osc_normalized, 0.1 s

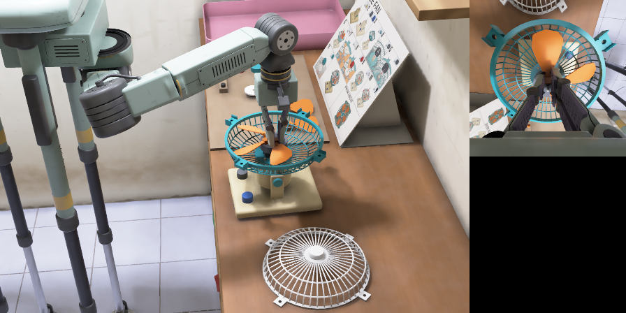R 618 -166 182, 0 0 -100, -98 -18 0, 11. Base. Camera 578 -1473 1084, -3 81 -59, 100 2 -3

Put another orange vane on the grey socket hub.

[0.000, 0.000, 0.000, 0.000, 0.000, 0.000, 1.00, 0.000, 0.000, 0.000]
